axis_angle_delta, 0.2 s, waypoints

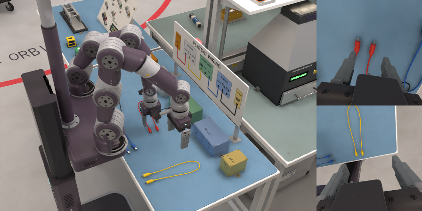R 290 -317 316, 0 0 -100, 0 -100 0, 94. L 341 33 64, 1 0 -100, -99 10 -1, 56. Base. Camera -221 -1150 1349, 34 66 -67, 90 -44 1

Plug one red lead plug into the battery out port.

right position: 0.0 0.0 0.0; rotation: -0.17 -0.98 -0.12 0.1
left position: 0.0 0.0 -0.1; rotation: -0.91 0.19 -0.37 0.4
base: 0.0 0.0 0.0
